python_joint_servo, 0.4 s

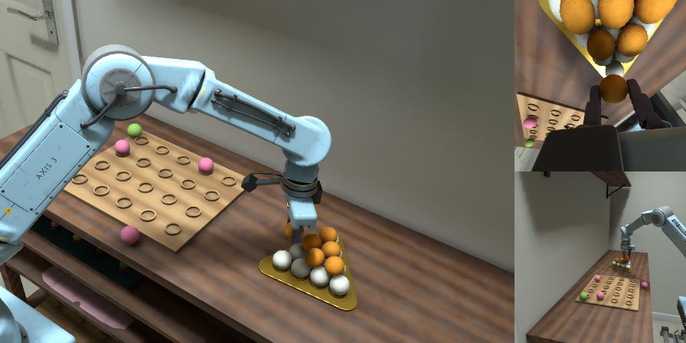R joints 21 41 -26 80 -1 74 -19, 537 -343 103, 1 0 -100, -78 -62 -1, 35. Torso joints 437. Base. Camera -147 -617 758, 71 38 -59, 52 -85 8
arm.servo_j([0.362, 0.718, -0.450, 1.403, -0.017, 1.285, -0.333])
arm.gripper.move(0.035)
torso.move(0.437)
base.move(0.000, 0.000, 0.000)

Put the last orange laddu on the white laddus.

arm.servo_j([0.377, 0.738, -0.464, 1.372, -0.017, 1.302, -0.308])
arm.gripper.move(0.032)
